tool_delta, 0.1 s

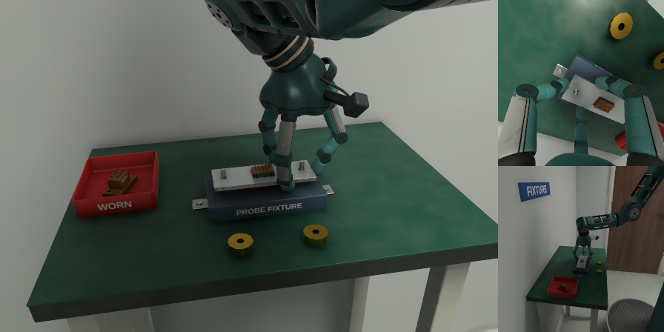R 55 282 501, -1 100 1, -99 -1 -15, 50, tips 0 -30 151, 30 17 152, -31 18 152. Base. Camera 326, -2 48 88, 100 4 0

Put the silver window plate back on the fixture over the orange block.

R500500503500500500485t500504498i483494494m517494494 B500500500
